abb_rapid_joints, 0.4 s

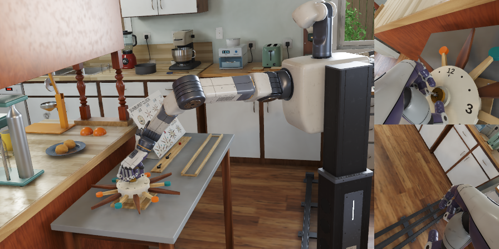R joints 103 70 -109 127 55 -63 67, 500 -270 1017, 0 0 -100, 100 0 0, 27, tips 16 18 107, 16 76 107, 6 44 74, -10 41 66, -22 39 60. L joints 61 109 -100 94 53 -58 113, 216 756 886, 1 0 -100, 24 -97 0, 17, tips 17 -24 106, 17 -69 107, 6 -43 74, -10 -41 66, -21 -40 59. Torso joints 734. Base. Camera -1326 917 1593, 92 -24 -30, -28 -96 -8
T_ROB_R: MoveAbsJ [103.0,69.8,-109.3,126.8,55.3,-63.4,67.0], vmax, fine, tool0;
T_ROB_R: g_MoveTo 26.6;
T_ROB_R: Set_thumb [15.9,18.1,106.5];
T_ROB_R: Set_index [16.2,75.7,107.2];
T_ROB_R: Set_middle [6.2,43.7,74.2];
T_ROB_R: Set_ring [-9.8,40.6,66.2];
T_ROB_R: Set_little [-21.5,38.9,59.6];
T_ROB_L: MoveAbsJ [61.0,108.5,-100.1,94.2,52.8,-58.2,113.1], vmax, fine, tool0;
T_ROB_L: g_MoveTo 17.0;
T_ROB_L: Set_thumb [17.3,-24.4,106.4];
T_ROB_L: Set_index [17.0,-69.4,107.4];
T_ROB_L: Set_middle [6.3,-43.3,73.9];
T_ROB_L: Set_ring [-9.7,-40.5,66.0];
T_ROB_L: Set_little [-21.4,-39.5,59.4];
Set_torso [734.4];
Set_base [0.0,0.0,0.0];

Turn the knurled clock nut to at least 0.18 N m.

T_ROB_R: MoveAbsJ [103.0,69.9,-109.3,126.8,55.3,-63.4,67.0], vmax, fine, tool0;
T_ROB_R: g_MoveTo 26.5;
T_ROB_R: Set_index [16.2,75.8,107.2];
T_ROB_R: Set_middle [6.2,43.9,73.7];
T_ROB_R: Set_little [-21.4,38.9,59.6];
T_ROB_L: MoveAbsJ [62.9,95.0,-95.2,74.6,75.0,-87.0,139.7], vmax, fine, tool0;
T_ROB_L: g_MoveTo 17.1;
T_ROB_L: Set_thumb [16.7,-23.9,106.3];
T_ROB_L: Set_index [16.6,-69.4,107.3];
T_ROB_L: Set_middle [6.3,-43.4,74.0];
T_ROB_L: Set_ring [-9.7,-40.5,66.1];
T_ROB_L: Set_little [-21.2,-39.5,59.5];
Set_base [-0.1,0.0,0.0];
